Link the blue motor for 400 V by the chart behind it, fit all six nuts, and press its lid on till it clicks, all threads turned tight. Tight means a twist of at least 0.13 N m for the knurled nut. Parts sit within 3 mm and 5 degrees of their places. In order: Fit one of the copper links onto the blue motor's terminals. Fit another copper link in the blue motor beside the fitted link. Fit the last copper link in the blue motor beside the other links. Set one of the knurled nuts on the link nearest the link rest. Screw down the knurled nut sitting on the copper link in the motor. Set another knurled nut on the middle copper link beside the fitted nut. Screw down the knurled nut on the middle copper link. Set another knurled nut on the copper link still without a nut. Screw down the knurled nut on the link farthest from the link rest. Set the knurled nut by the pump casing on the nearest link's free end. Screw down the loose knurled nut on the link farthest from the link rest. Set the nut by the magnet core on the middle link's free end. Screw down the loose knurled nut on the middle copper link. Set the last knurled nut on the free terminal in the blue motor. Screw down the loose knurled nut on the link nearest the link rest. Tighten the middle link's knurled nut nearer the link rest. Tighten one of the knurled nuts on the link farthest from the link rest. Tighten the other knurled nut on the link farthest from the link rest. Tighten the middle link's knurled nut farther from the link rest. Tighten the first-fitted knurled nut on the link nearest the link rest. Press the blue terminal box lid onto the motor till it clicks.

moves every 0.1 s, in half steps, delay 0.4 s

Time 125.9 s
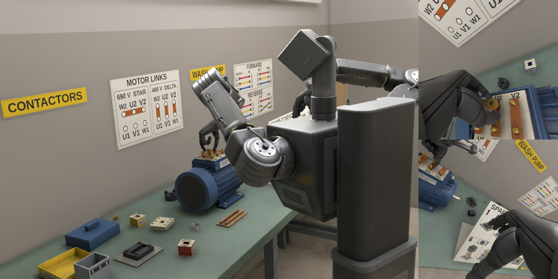C514 R588577622500600500446500584081t513490603i518589604m503590605r489590602l476588586e674552595 L500602627500600501600500491012t513478604i513443605m506464563r492466555l482467550e506537553

L499500496500582502500
L499498496500614500500t500499500i500503500e400496440
L499498496500628500500t500495498i501509498m500500499r500500499l500500499e377526433
L499498496502632500500t500490497i502513497m500500497r500500497l500500498
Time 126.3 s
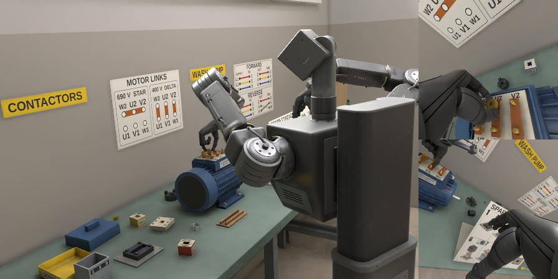C514 R588577622500600500446500584081t513490603i518589604m503590605r489590602l476588586e674552595 L500602627500600500599500485007t513474604i513446605m506464563r492466555l482467550e504537552

L500498498502632500500t500489496i502514495l501500498
L500496498502632500500m500500497l501500498
L500496498502632500500i502513496m500500497r500500498l501499498
L500496498504632499500t501489497r500500498l500500498
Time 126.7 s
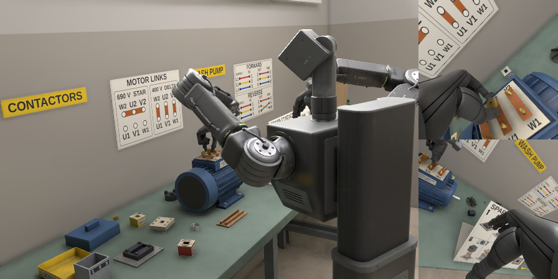C514 R588577621500600500446500584081t513490603i518589604m503590605r489590602l476588586e674552595 L500603627500600499561499421005t513472604i513447605m506464561r492466554l482467549e486539542

L498496498504632499500m500500497r500500498l500500498
L498496498504632499500
L500498498502634500500m500500497r500500498l500500498e504586540
L500498498502634500500e533562562
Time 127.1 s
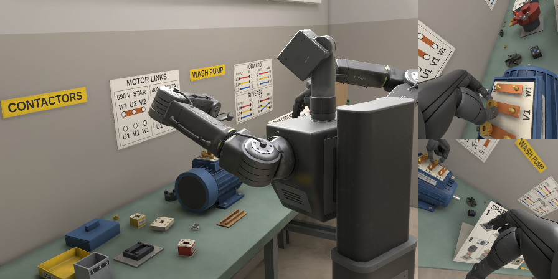C514 R588577622500600500446500584081t513490603i518589604m503590605r489590602l476588586e674552595 L500602627500600499501499400005t512473604i513448605m506464558r492466551l483467547e472549535

L502498498502628498500
L503496495504594497500t500488496m500499498r499499498l500499499
hold
hold
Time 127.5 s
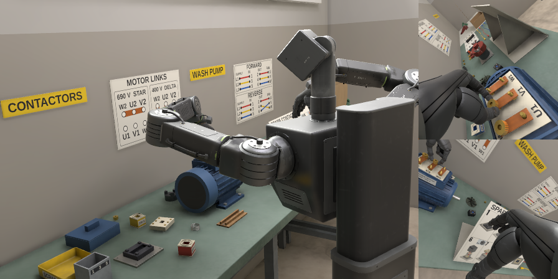C514 R588577621500600500446500584081t513490603i518589604m503590605r489590602l476588586e674552595 L499602628499600499427499432005t514473604i513448605m506464554r492466549l482467544e471563539

L501498496
Lt499490497i502509497r500499499l500499499
Lt499494498i501506498
Lt499497499i500503499r500499500
